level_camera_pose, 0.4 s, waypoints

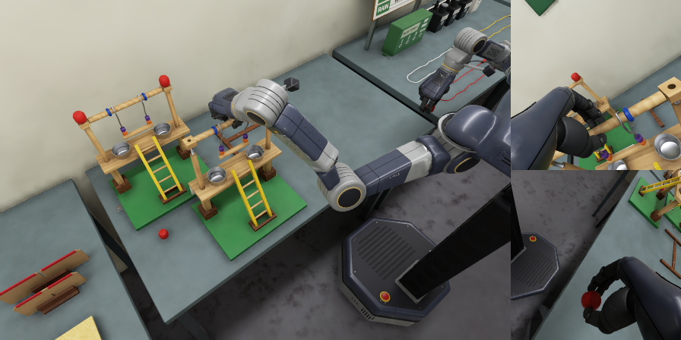R 633 792 861, 20 97 14, -78 24 -58, 23, tips 14 26 124, 24 64 125, 7 65 125, -10 43 56, -22 42 51. L -63 578 580, -11 98 18, 61 21 -77, 11, tips 14 -34 125, 24 -59 126, 6 -60 125, -11 -43 56, -22 -41 51. Base. Camera 951, 0 81 59, 100 1 0
R658698465520597514422524442023t500500500i500500500m500500500r500500500l500500500 L484644395489598518561521423011t500500500i500500500m500500500r500500500l500500500 B500500500

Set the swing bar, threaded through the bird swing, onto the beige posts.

R658698465520597514422524442008t501512497i500494498m500493497r500499500 L484646395489598519561521423000t502486496i499508498m499506497l501501501
